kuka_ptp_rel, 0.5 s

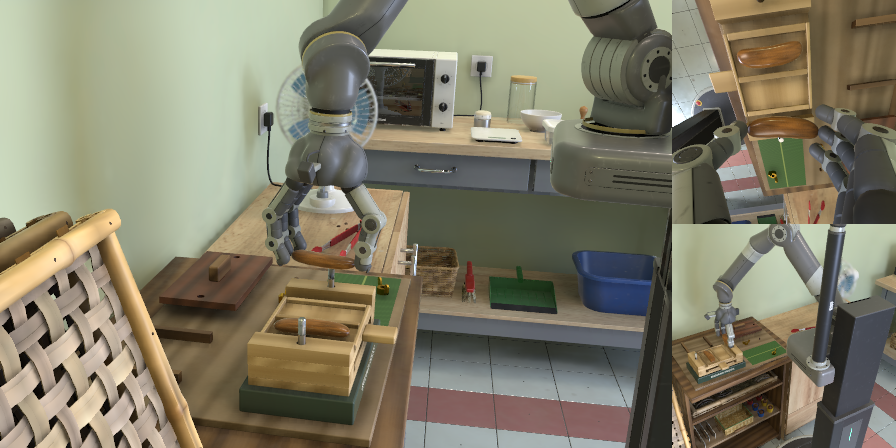R joints -37 33 1 109 -14 43 35, 474 315 173, 3 0 -100, 100 -10 3, 96, tips 0 -62 176, 30 50 178, 0 58 178, -30 49 178. Torso joints 886. Base. Camera 185 1345 545, 24 -92 -30, -96 -26 3

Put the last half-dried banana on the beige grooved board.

PTP_REL {A1 -1.45, A2 3.43, A3 2.12, A4 -1.73, A5 -1.56, A6 -1.93, A7 -3.50}
GRIP(81.6)
